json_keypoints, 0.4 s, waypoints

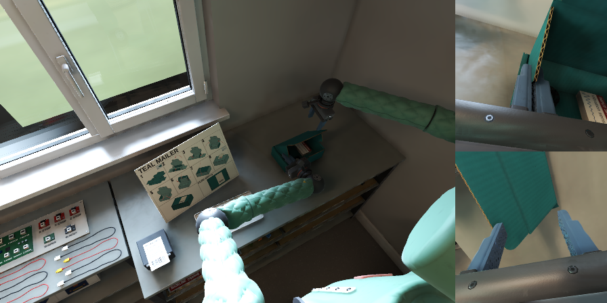R 831 -313 252, 13 3 -99, 99 10 13, 66. L 792 -175 93, 96 23 -16, 24 -97 4, 2. Base. Camera 112 257 1180, 58 -13 -80, -26 -96 -4
{"right": {"points": [815.6, -316.7, 370.4, 789.0, -317.2, 245.9, 873.4, -308.3, 257.2]}, "left": {"points": [677.3, -203.4, 112.5, 795.1, -186.0, 93.7, 789.6, -164.5, 92.9]}, "base": [0.0, 0.0, 0.000]}

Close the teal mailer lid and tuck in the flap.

{"right": {"points": [804.4, -287.0, 335.5, 775.7, -293.5, 211.0, 861.7, -274.5, 221.7]}, "left": {"points": [677.3, -203.8, 112.5, 794.7, -185.3, 93.3, 789.8, -166.0, 92.5]}}
